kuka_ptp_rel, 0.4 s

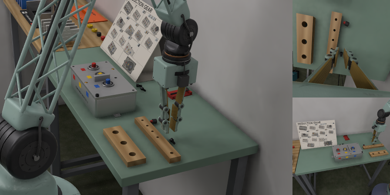R joints 74 21 130 1 30 102, 185 -515 60, 1 1 -100, 6 -100 -1, 20. Torso joints 26. Base. Camera -1006 162 869, 80 -39 -46, -41 -91 5

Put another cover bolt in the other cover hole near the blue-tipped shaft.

PTP_REL {A1 0.31, A2 0.18, A3 -0.17, A4 -0.30, A5 -0.01, A6 0.89}
